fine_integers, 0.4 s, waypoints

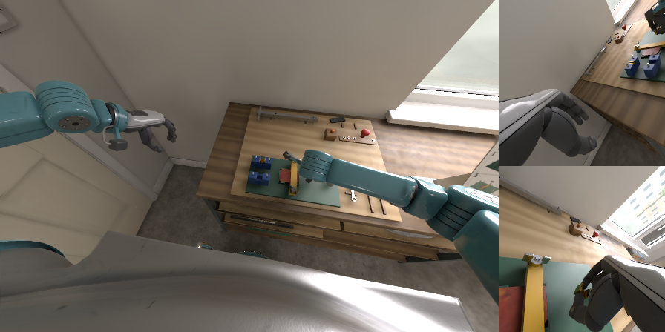R 455 -175 51, 0 0 -100, 70 -72 0, 4, tips 18 33 107, 18 59 108, 7 44 64. L 411 320 199, 0 0 -100, -94 34 0, 33, tips 15 -23 124, 23 -70 126, 7 -71 126. Base. Camera 129 12 589, 53 9 -85, 17 -99 0
45453,-17482,5140,29084,11767,39,399,1782,3250,10653,1809,5919,10836,654,4381,6366,41102,32033,19924,-18034,25695,-28,3326,1514,-2260,12441,2347,-7045,12567,669,-7128,12570,0,0,0

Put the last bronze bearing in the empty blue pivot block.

44784,-13538,10140,28037,14129,-5,0,1761,3707,10397,1917,5220,10490,654,4483,6284,41190,32022,20005,-18034,25692,-29,3313,1501,-2226,12441,2440,-7045,12566,665,-7149,12567,16,-46,3
